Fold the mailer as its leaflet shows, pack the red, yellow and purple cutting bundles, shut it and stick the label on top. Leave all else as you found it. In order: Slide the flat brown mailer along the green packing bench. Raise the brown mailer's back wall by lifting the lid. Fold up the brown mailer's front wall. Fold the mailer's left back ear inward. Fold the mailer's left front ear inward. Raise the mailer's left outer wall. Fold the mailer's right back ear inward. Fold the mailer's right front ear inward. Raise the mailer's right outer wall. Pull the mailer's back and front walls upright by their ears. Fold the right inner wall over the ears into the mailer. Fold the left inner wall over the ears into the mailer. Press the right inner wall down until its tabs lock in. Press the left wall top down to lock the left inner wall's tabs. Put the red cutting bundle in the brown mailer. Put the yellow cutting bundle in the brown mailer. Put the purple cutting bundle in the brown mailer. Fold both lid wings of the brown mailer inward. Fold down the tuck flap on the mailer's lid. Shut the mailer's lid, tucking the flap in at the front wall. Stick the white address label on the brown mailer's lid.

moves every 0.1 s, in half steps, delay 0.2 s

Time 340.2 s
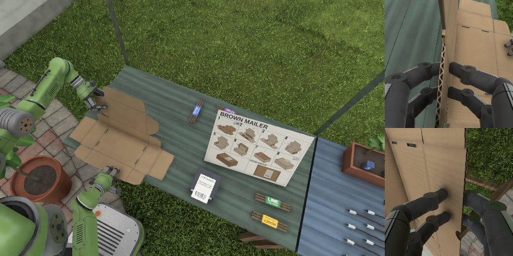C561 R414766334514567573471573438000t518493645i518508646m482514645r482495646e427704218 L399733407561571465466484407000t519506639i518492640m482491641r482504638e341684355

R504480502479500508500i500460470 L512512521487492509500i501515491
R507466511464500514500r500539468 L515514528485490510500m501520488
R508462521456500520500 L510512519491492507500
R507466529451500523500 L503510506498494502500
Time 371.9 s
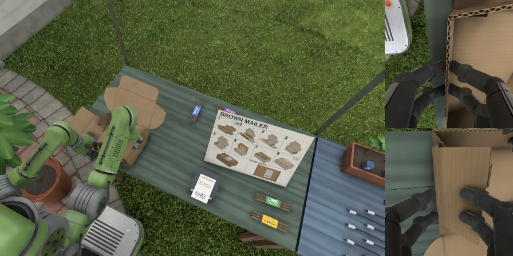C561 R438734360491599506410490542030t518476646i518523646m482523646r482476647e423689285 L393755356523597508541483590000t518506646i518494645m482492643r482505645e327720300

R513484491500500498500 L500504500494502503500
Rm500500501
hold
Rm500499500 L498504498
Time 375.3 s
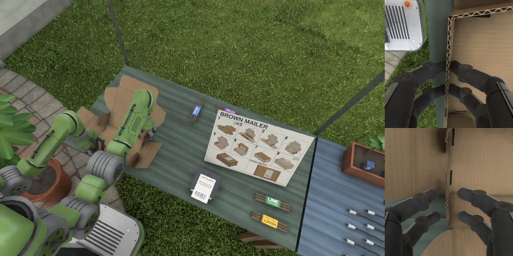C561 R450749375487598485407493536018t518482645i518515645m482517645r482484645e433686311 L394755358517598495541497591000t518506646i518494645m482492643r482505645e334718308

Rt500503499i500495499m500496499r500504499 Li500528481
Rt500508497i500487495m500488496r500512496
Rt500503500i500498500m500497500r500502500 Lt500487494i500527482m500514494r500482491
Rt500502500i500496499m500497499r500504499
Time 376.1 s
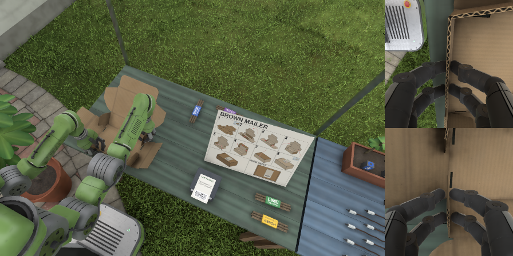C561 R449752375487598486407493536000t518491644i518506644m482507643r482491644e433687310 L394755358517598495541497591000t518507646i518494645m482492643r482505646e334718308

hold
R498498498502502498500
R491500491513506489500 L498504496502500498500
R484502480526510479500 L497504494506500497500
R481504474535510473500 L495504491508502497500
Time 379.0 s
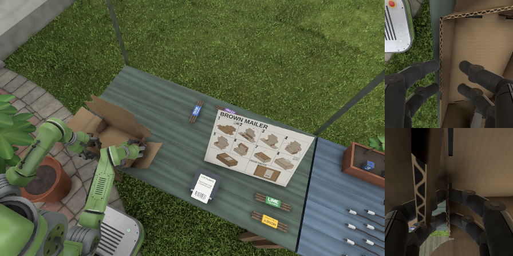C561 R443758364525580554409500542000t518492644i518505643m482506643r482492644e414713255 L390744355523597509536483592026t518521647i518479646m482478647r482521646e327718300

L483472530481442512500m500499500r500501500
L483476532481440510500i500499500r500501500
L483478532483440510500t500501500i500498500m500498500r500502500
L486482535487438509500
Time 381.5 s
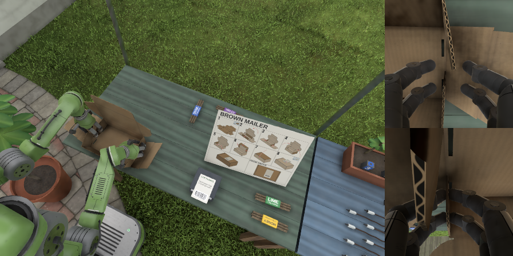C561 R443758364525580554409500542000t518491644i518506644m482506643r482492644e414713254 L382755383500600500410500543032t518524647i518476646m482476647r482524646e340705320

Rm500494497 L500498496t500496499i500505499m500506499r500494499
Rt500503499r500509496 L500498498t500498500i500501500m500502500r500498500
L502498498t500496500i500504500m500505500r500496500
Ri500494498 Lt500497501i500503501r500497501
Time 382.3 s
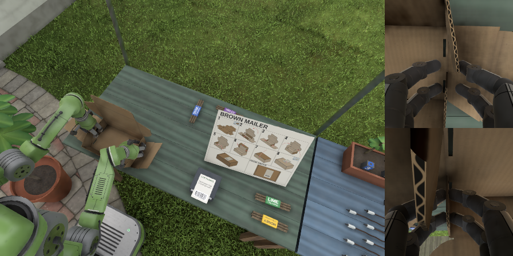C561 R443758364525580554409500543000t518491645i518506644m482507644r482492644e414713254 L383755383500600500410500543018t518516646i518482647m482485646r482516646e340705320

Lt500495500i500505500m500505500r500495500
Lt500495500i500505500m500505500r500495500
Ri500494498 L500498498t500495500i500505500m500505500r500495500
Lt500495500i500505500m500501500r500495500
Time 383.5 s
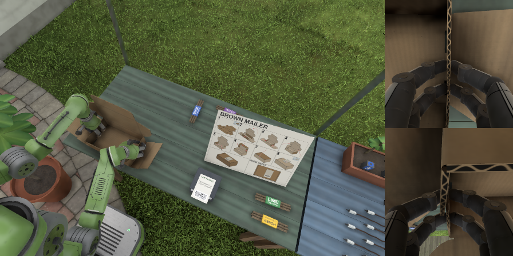C561 R443758364525580554409500542000t518491644i518507644m482507644r482492645e414713255 L385762387500600500410500543000t518506646i518492646m482493646r482507646e342706323

Rt500498500i500502500m500502500r500498500
Rt500497500i500502500m500503500r500498500
Rt500494500i500508500m500507500r500494500
Rt500493501i500510501m500509501r500491501 L498510500
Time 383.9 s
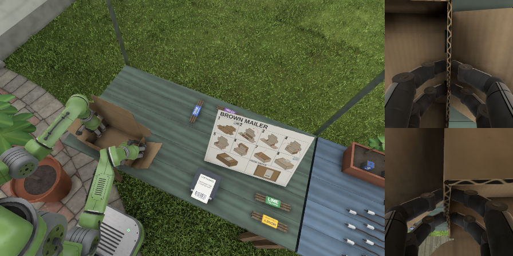C561 R443758364526580554409500542004t518488645i518509644m482509644r482489645e414713255 L385762387500600501410500543000t518506646i518492646m482493646r482507646e342706323

Rt500493502i500509502m500509502
Ri500506502r500494501
R498494498i500504501r500497501
R490462481496500502500m500502501r500498501
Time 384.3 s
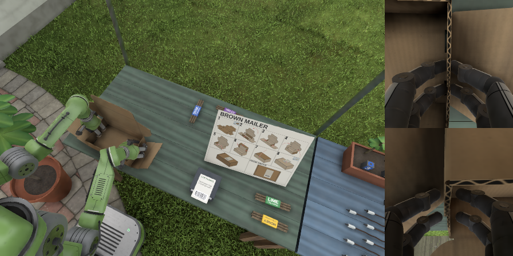C561 R443758364526580554409500542022t518481646i518519646m482519646r482481646e414713255 L385762387501600501410500543000t518506646i518492646m482493646r482506646e342706323

R481430468489500505500
R486426476472500513500
R497438494458500522500
R512444505449500529500
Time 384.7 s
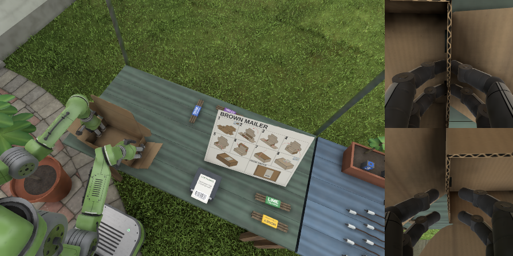C561 R440747359522586547409500542025t518480646i518521646m482521647r482479647e415709255 L385762387501600501410500543000t518506646i518492646m482493646r482507646e342706323

R526448505448498533500
R549446489466494541500
R570444469485494549500i500499500
R585446457499496552500
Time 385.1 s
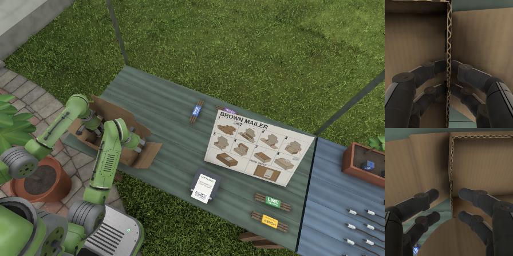C561 R445737358499599517409492542025t518480646i518521646m482521647r482479647e422697277 L385762387501600501410500543000t518506646i518492646m482493646r482506646e342706323

R589454453505496553500
R591482453511496551500
R591512455515498550500e582482506
R589538455519500548500e590498505
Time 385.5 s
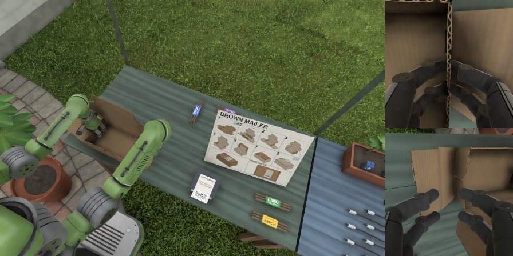C561 R463728348462590519418457538024t518480647i518520646m482521647r482479647e436685280 L385762387501600501410500543000t518506646i518492646m482493646r482507646e342706323

R585546459520500542500e592500504
R553532473513500526500e560500502 Lt500491496m500512495
R517512492505500509500r500501500e522502500
Re500504500
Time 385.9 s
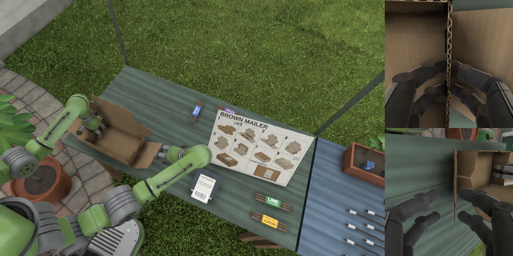C561 R479735340437572529435430530024t518480647i518520646m482521647r482479647e454684281 L386762387500600501410500543000t518506646i518492646m482493646r482507646e342707323

hold
hold
hold
R465484529493502487500 Le500490500
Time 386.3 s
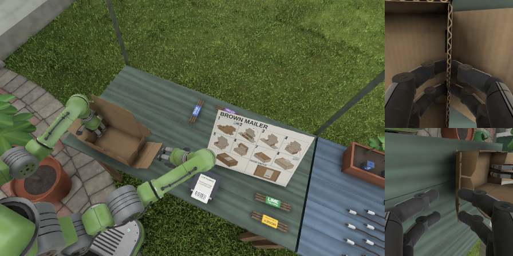C561 R479735340437572529435430530024t518480647i518520646m482521647r482480647e454685281 L385762387501600501410500543000t518506646i518492646m482493646r482507646e342707323

R430470557488502477500
R414470575487502470500
R421484580487500470500
R443494587488500477500
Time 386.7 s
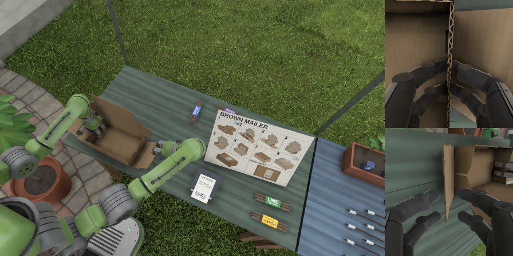C561 R468732350448582524426442535024t518480647i518520646m482521647r482480647e444685283 L386762387500600501410500543000t518506646i518492646m482493646r482507646e342706323

R471504587492500485500
R505502585
R528498575502500500500
R526496537506502505500m500499500
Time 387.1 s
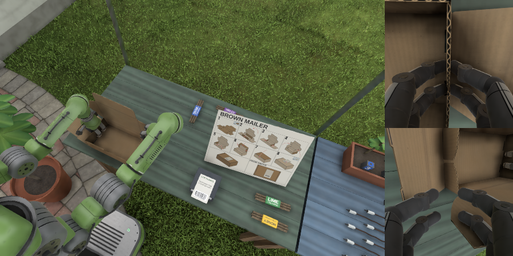C561 R462732368458589518420455538024t518480647i518520646m482521647r482480647e442684295 L386762387501600501410500543000t518506646i518492646m482493646r482506646e342706323

R515496490505502507500m500499500
R513498437507502509500
R518498405508500515500
R529508396508500519500
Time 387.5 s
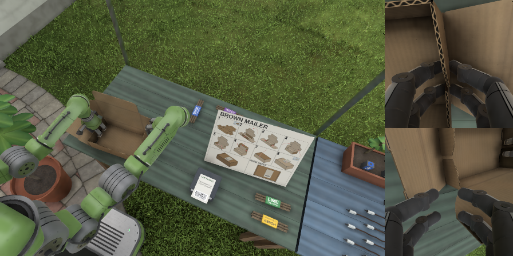C561 R466731368454586522422450537024t518480647i518520646m482520647r482480647e446684294 L386762387501600501410500543000t518505646i518491646m482493646r482507646e342706323

R542520402508500521500
R555532411508500521500
R558540422510498519500t500499500i500501500m500501500r500499500
R536552447508498515500
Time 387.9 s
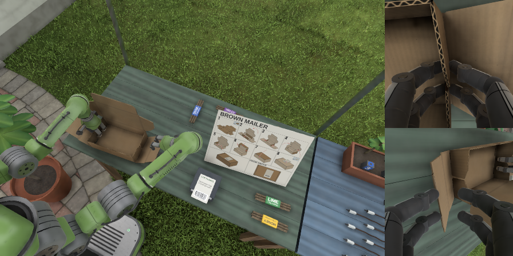C561 R475735348443577527430437534024t518480647i518520646m482520647r482480647e449685283 L386762387501600501410500543000t518506646i518491646m482493646r482507646e342706323

R505566474505500511500t500498500i500502500m500502500r500498500
R480576498501500506500
R467576511e488552503 Le500500500
R460554516e478544500 Le500498500
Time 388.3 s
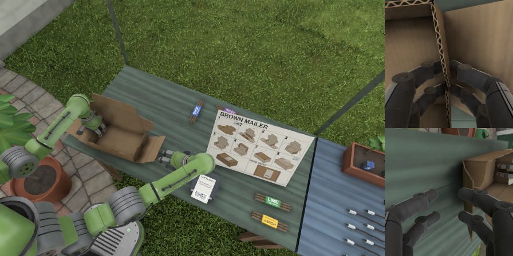C561 R478748341436570530437429530028t518478647i518521646m482522647r482479647e454691281 L386762387501600501410500543000t518506646i518491646m482493646r482507646e342706323

R456524516t500502500i500498500m500498500r500502500 Li500514494
R454482515499500494500t500505499i500494499m500493498r500507498
R448456513495500489500t500502500i500499500m500498500r500502500
R444446514493500487500t500504499i500495499m500495499r500506499
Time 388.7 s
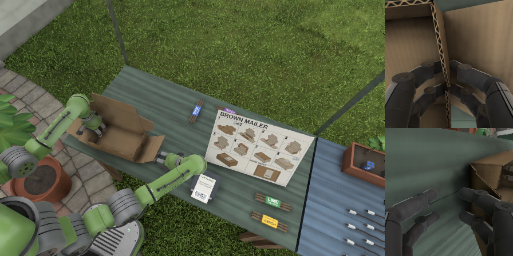C561 R469754344437571530436430531024t518480646i518520646m482520646r482480646e447697280 L386762387501600501410500543000t518506646i518492646m482493646r482507646e342705323

R436454517493500489500t500500501i500501501m500502501r500498501
R430466519495500491500
R427480521i500503501
R427494521t500499500
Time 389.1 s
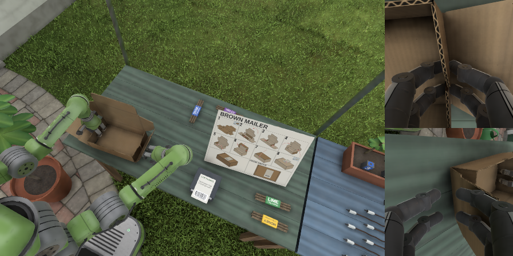C561 R457745347444578527430438534021t518481647i518518646m482518646r482482646e436695277 L386762387501600501410500543000t518506646i518491646m482493646r482507646e342705323

R433504521502500504500i500502500
R444518518504500504500i500502500
R454528515t500499500i500504501r500499500
R467534513497500494500i500506502
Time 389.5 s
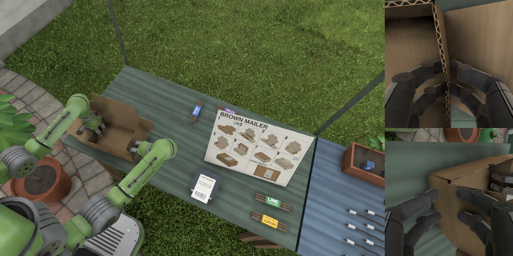C561 R443745352443577527430437533020t518480647i518516645m482519647r482481647e430697275 L386762387501600501410500543000t518506646i518492646m482493646r482507646e342705323

R477532510492500485500t500498500i500509503m500503500r500497500
R481520508489500475500t500497500i500511503m500504500
R481514506483500468500i500509502 Li501514493m501511496r501489495
R481512504482500464500t500497500i500503500m500504501r500497500
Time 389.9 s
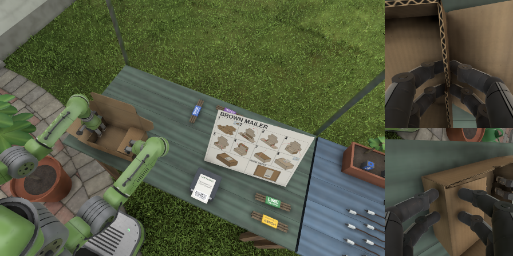C561 R439750354450583524425445536030t518478647i518524647m482522646r482478647e427699275 L386762387501600501410500543000t518506646i518492646m482493646r482507646e342705323

R483512504482500464500t500497500i500500499m500503501r500497500
R485512505482500464500t500496500i500500499m500505501r500496500
R485514505482500464500r500497500
R485520505482500464500t501497499i500502500m500504500r500496500
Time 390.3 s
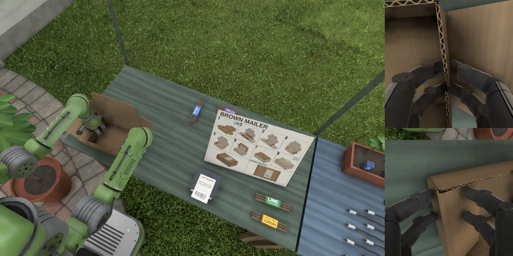C561 R436752355473595513414470541038t518473647i518526647m482528647r482475647e423698276 L386762387501600501410500543000t518506646i518492646m482493646r482507646e342705323

R490526503481502466500t501500499i500501500m500501500r500499500
R494530501487502474500m500499500
R498530500492500483500t500507499i500491498m500491498r500510498
R502528496495500491500t499508499i500490498m500489498r500511498
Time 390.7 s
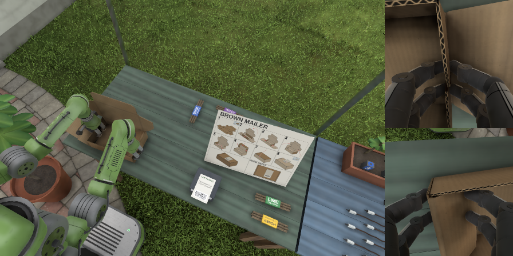C561 R435756356496600502410496543043t519469647i518528647m482531647r482472647e420699280 L386762387501600501410500543000t518506646i518492646m482493646r482507646e342705323

R505526494t499508498i500491498m500490498r500511497
R505522494t500508498i500494499m500493499r500510497
R502518496t500510498i500493499m500492499r500512497
R500514496t500509498i500493498m500492498r500512497
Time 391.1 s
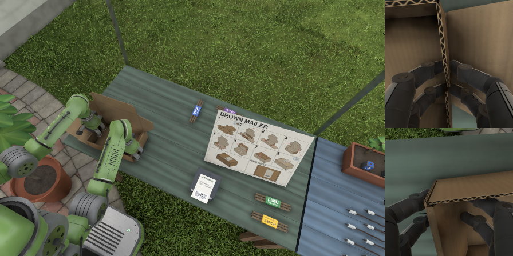C561 R436761355500600499410500543028t518475645i518519645m482522645r482479645e420700280 L386762387501600501410500543000t518506646i518492646m482493646r482507646e342705323

R500512496t500510498i500492498m500491498r500513497
R500512498t500510498i500492498m500491498r500514497
R500510498t500510498i500492498m500490498r500514496
Rt500511497i500492497m500490497r500514495
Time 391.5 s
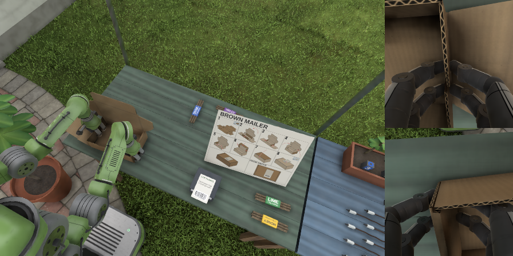C561 R437762354500600499410500543014t518482644i518511643m482515643r482486644e420701280 L386762387501600501410500543000t518506646i518492646m482493646r482507646e342705323

R496508500t500511497i500491497m500490497r500514495
Rt500511496i500491497m500489496r500515494
R496506500t500511496i500490497m500488496r500516494
R496508500t500512495i500489496m500487495r500517493
Rt500513495i500488495m500486494r500518492
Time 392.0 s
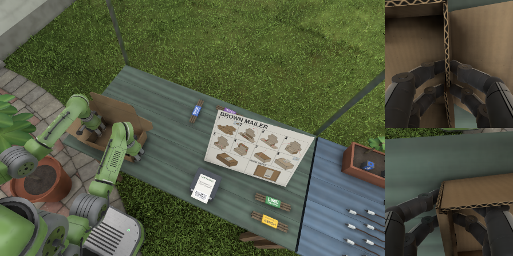C561 R438763354500600500410500543004t518487644i518507643m482510643r482490643e420701280 L386762387501600501410500543000t518506646i518492646m482493646r482507646e342705323

Rt500513494i500487494m500485493r500519491
R498510500t500514494i500486494m500484493r500520491
Rt500515493i500485493m500483492r500521490
Rt500516493i500484492m500481491r500522489
Rt500516492i500482491m500480490r500523488 Lt500493496i501511495m501508497r501492497
Lt500498499i500504499m500503499r500497499
R496508500t500518491i500480489m500478489r500525487 Lt500501500i500499500m500499500r500501500
Rt500519491i500479489m500477488r500526486 Lt500501500r500501500
Rt500519490i500478488m500476487r500527485 Lt500502500i500498500m500498500r500501500
Rt500520489i500477487m500475486r500527484 Lt500502500i500498500m500498500r500502500
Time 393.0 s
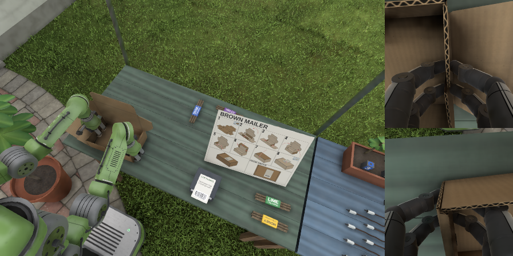C561 R438763354500600500410500543004t518487644i518507643m482510643r482491643e420701280 L385762387500600501410500543001t518507646i518491646m482492646r482509646e342705323

Rt500521489i500476486m500474486r500528484 Lt500506500i500494500m500494500r500506500
Rt500521488i500475485m500473484r500529482 Lt500511500i500490500m500490500r500511500
Rt500522488i500474484m500472484r500530482 Li500492500
Rt500523487i500473483m500471483r500531481 Lt500508500r500505500
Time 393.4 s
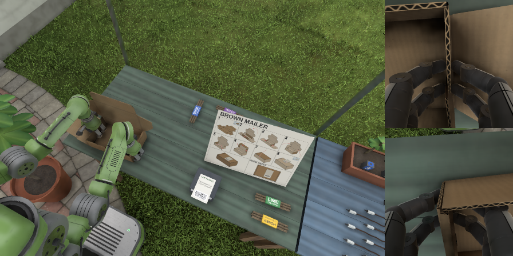C561 R437763355500600500410500543003t518488644i518507643m482510643r482491643e420701280 L385763387500600500410500543009t518512646i518487646m482488646r482512646e342705323

Ri500472482m500470482r500532480 Lt500506501
Rt500524486i500471481m500469481r500532479 Lt500505501
L498494500m500499500
R498506496 L498464500r500501500
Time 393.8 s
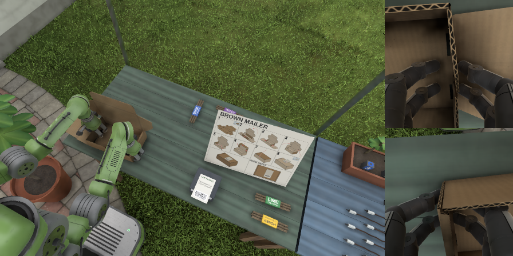C561 R437763355500600500410500543003t518488644i518507643m482510643r482492643e420701280 L385763387500600500410500543023t518519646i518481646m482481646r482519646e342705323

R498502496 L500430500t500501501e505480507
Re500506500 L502412500t500498500e507472511
R500502496 L510414499498498498500e510468515
R507500495500500498500 L530426501495498493500e518462524
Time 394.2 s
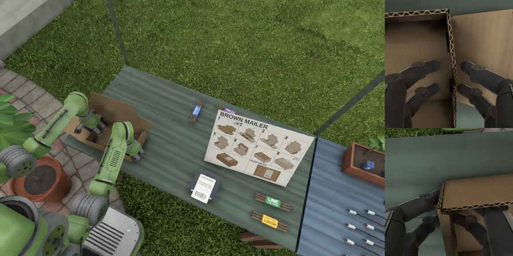C561 R437763354500600499410500543003t518488644i518507643m482510643r482492643e420701279 L385753387500600501410500543026t518522647i518480646m482480646r482520646e342702324

R515500490498498496500e502506500 L548442505493498489500
R526500487496498496500e504510498 L538468504
R534502483497498494500e504508498 L516488502498500496500
R528502485495498489500
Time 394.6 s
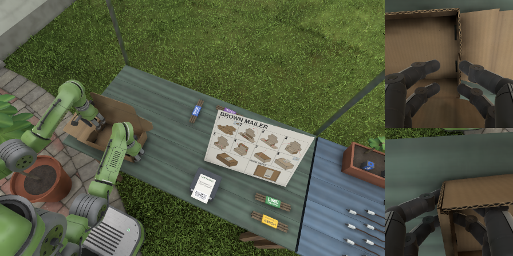C561 R439763353501600499409502542003t518489643i518507643m482511643r482492643e420702279 L392739388506600498409506542024t518520647i518480646m482480646r482520646e346695328

R517504488493498485500
R507508493492500483500
R502510496492500483500
R500510496493500489500 L500500498
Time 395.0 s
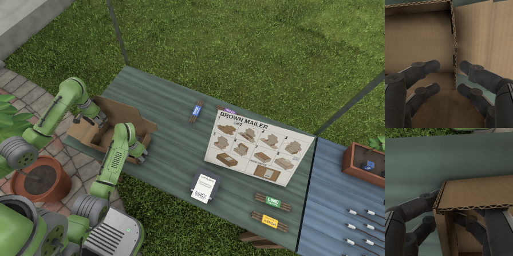C561 R444763351509600496409510541003t518488644i518507642m482510643r482492643e420703279 L393738388507600497409507542024t518520647i518480646m482480646r482520646e346695328

hold
Rt500525485i500472482r500533478
hold
hold
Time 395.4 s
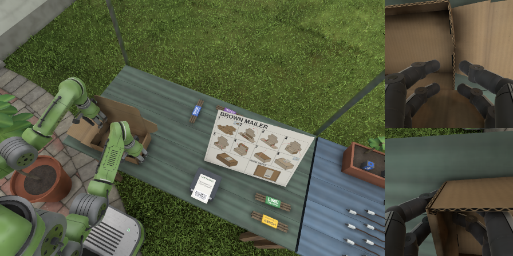C561 R444763351515599493410516540003t518488644i518507642m482510642r482491643e419703280 L393739388507600497409507542024t518520647i518480646m482480646r482520646e346695328

hold
hold
L502500500
hold
L502500498
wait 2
L467486511492492479500
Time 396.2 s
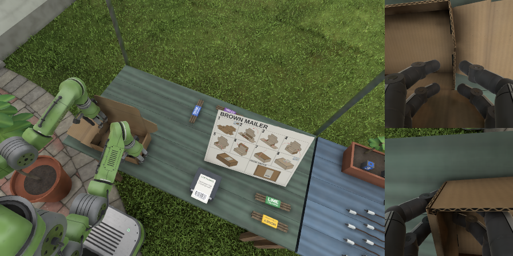C561 R444763351515599493410516540003t518488644i518507642m482510642r482491643e419703280 L393739388507600497409507542024t518520647i518480646m482480646r482520646e346695328

L435474523484486460500
L434472537482486456500
L453478547486490464500
Ri500472483m500470483r500534477 L480484560491496475500
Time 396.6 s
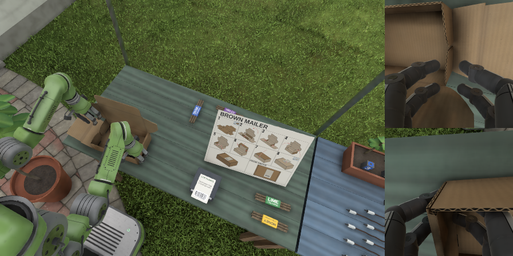C561 R444763351515599494410516541003t518488644i518507642m482510642r482491643e419703280 L384735392529595490411530533024t518520647i518480646m482480646r482520646e338695330

L501490568493498485500
L512492574497500490500
L511492569499500492500
L502494540499498494500
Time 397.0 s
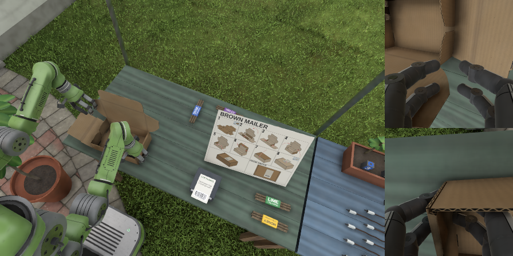C561 R444763351515599493410516541003t518488644i518507642m482510642r482491643e419703280 L383732406542589485416545530024t518520647i518480646m482479647r482520646e337690343

L487496505500498496500m500501500
L459496470
L435498449500500496500
L421504446498500496500
